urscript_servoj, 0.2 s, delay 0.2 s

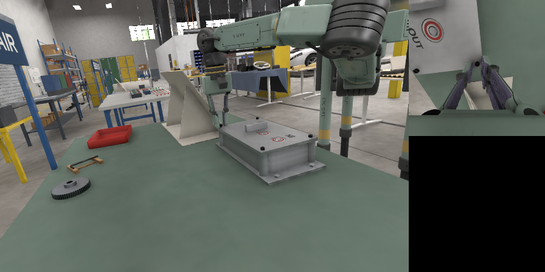R joints -20 111 79 110 67 93 -152, 571 -277 953, 0 0 -100, 87 -50 0, 18. Torso joints 615. Base. Camera 1068 248 1139, -60 -74 -30, -75 65 -12
servoj([-0.3541, 1.9352, 1.3791, 1.9157, 1.1658, 1.6167, -2.6550])
rq_move(217)
set_torso([0.615])
set_base([0.000, 0.000, 0.0000])

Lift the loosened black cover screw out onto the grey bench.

servoj([-0.3438, 1.8459, 1.3157, 1.9299, 1.2229, 1.6998, -2.0368])
set_base([0.000, 0.000, -0.0001])
